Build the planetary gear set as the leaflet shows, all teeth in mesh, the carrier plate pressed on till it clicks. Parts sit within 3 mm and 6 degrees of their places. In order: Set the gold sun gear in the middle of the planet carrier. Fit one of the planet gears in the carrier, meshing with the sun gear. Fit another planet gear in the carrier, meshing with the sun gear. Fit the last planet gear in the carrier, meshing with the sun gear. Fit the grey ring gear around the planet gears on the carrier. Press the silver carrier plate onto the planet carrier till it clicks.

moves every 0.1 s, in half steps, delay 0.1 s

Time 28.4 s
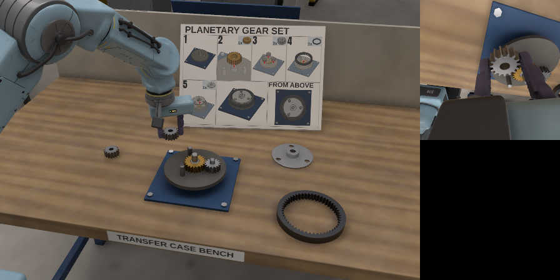C534 R475638458500600500597500524038e438547397

R550498476498516499500
R527500487500510500500
R512498495
hold
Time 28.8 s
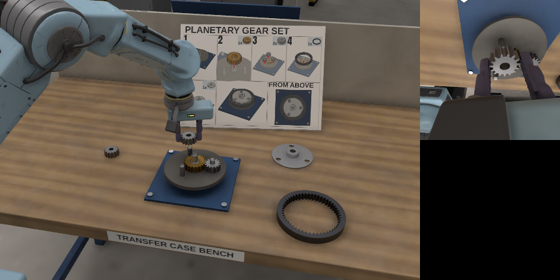C534 R484638454500600500599500513038e443548395

hold
hold
R499512502
R499526502
R499534502
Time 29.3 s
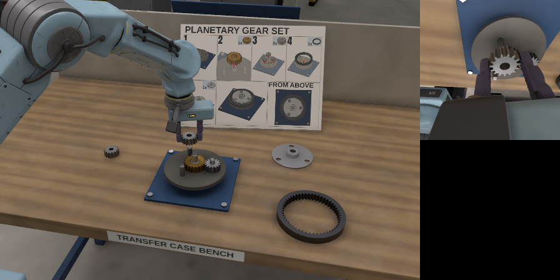C534 R484639454500600500599500513038e443549395

R500532500
R500530500
R500528500
R500524500
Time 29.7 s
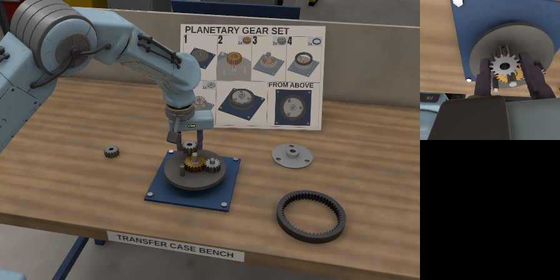C534 R484646454500600500599500513038e445552397

R500520500500500500510
R500512500500500500508
hold
R500500500
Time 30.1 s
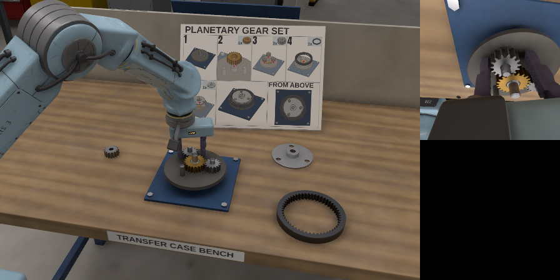C534 R484650454500600500599500513047e446554398

hold
hold
R498482499
R493464501500502500500e493482487
R471450508500508500500
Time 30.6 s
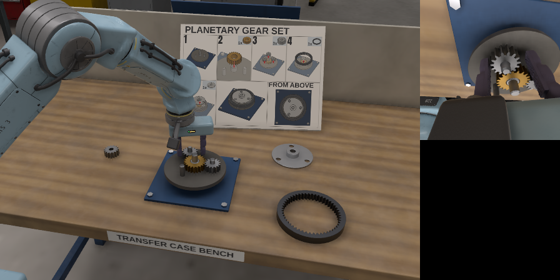C534 R483646454500600500599500512047e445552396

R449450517500514500500
R419466526500516500500
R401492531500516500500
R396508532499516502500
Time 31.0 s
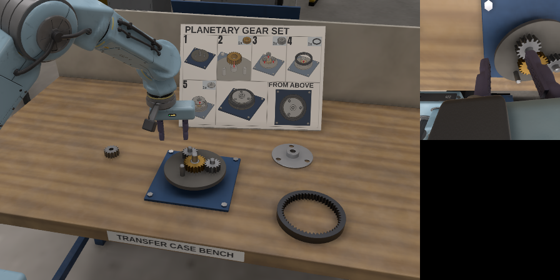C534 R471639458500600500600500502047e438546397

R396512532499518502500
R395516534500518500500
R396522532500518500500
R401530531500518500500
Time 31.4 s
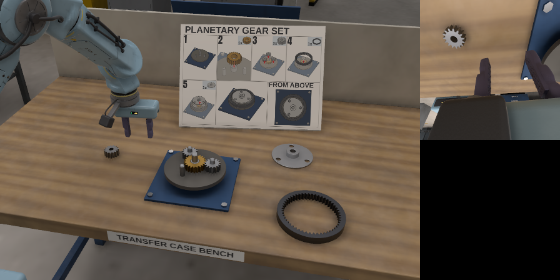C534 R448642466500600500599500489047e426542403

R409534528500516500500
R430530523499512502500
R457522514499508502500
R481510506
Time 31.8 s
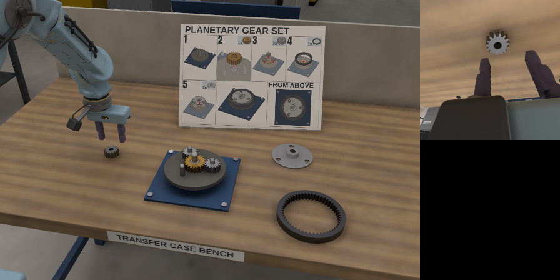C534 R431649471500600500598500479047e417543411

hold
R500500500
hold
hold
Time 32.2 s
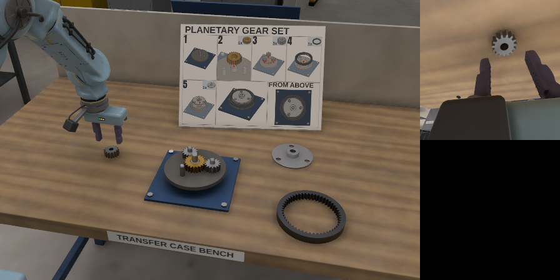C534 R429650471500600500597500478047e416544412

hold
R502516501
R504534502500502500500
R504540502
R500536500
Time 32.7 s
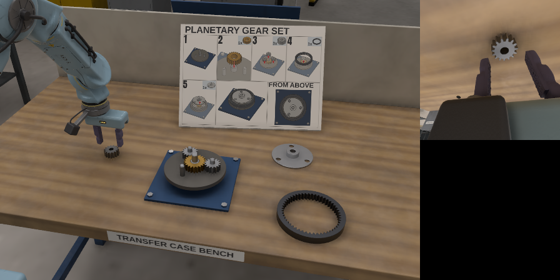C534 R430653472500600500597500477047e417546414

R500526500
R500518500
R500508500
hold
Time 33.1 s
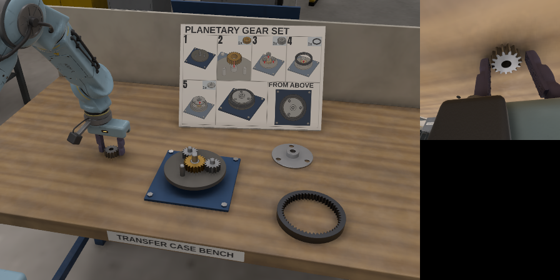C534 R430659472500600500597500477047e418549416

hold
R500500500500500500483
hold
hold
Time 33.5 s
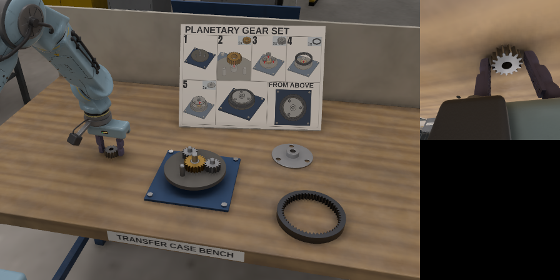C534 R430659472500600500597500477039e418549417

hold
hold
hold
R500498500
R503488499500502500500
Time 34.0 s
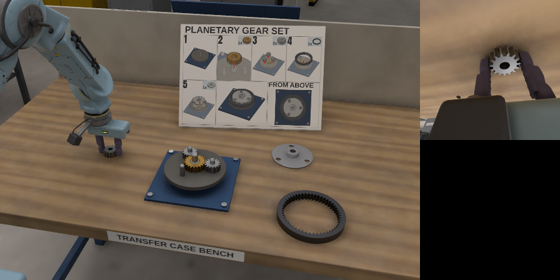C534 R430659472500600500597500477038e418549417

R506470496500506500500
R520448488500512500500
R539434477500516500500e507466454
R558438465500518500500e516468450
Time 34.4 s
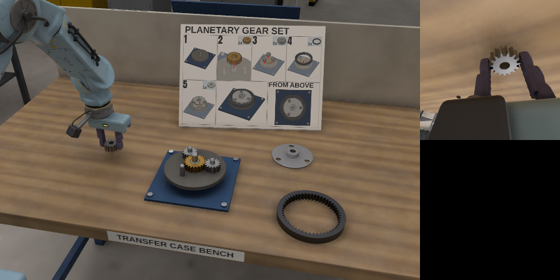C534 R433651470500600500596500471038e418546413

R570450455500518500500e520472452
R576464451500518500500e524480458
R582472450500520500500e526486462
R584478451500520500500e527492464
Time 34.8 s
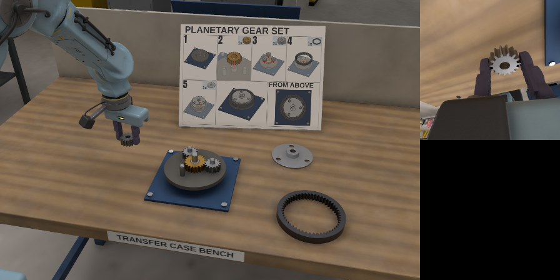C534 R450641459500600500590500456038e423539401

R583484448500518500500e528496467
R585488447498518499500e531500471
R584492449498520499500
R582496450500520500500
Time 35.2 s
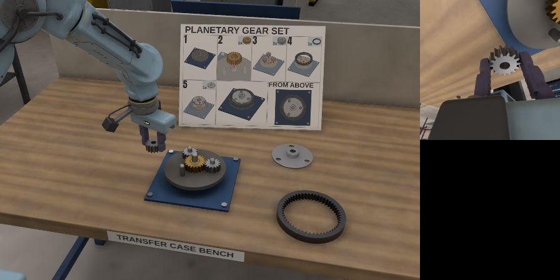C534 R466638449500600500583500445038e428538395

R576496451501518498500
R556498466501512498500
R535498480500508500500
R516498490
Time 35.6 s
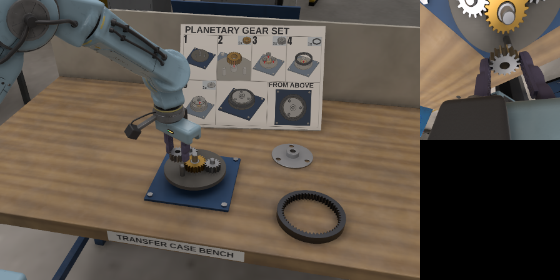C534 R480638440500600500577500436038e434540391

R505500496
R500500500
hold
R500500500
R500510500
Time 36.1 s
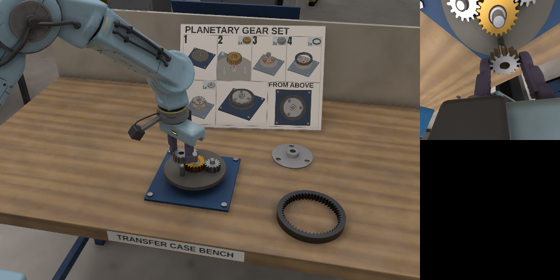C534 R482638439500600500576500435038e435540390

R500522500
R500530500
R500532500
R500530500
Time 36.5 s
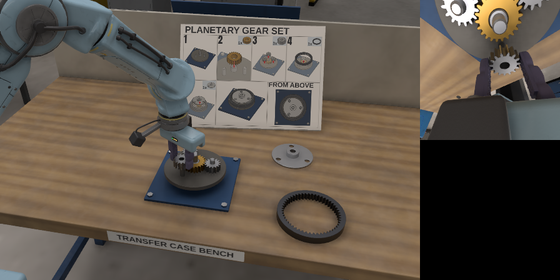C534 R482644439500600500576500435038e437543392

R500528500
R500524500
R500520500500500500510
R500510500500500500508
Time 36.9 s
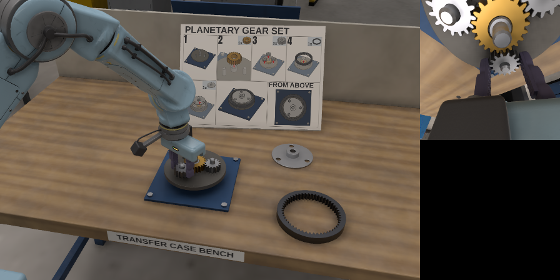C534 R482649439500600500576500435038e439544394

R500504500
hold
hold
hold
R497484501
